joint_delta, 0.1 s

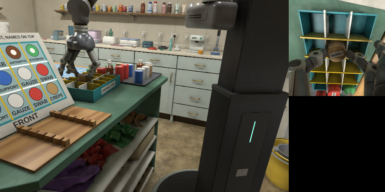R joints -62 61 19 84 -39 46 16, 215 598 897, 0 -1 -100, 42 91 0, 42, tips 0 -35 175, 30 96 176, 0 31 177, -30 95 177. Torso joints 912. Base. Camera -705 506 1109, 93 -19 -33, -19 -98 5

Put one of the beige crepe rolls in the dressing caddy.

R498509496500500486507485t500523493i500500500m500464486r500500500 B500500500
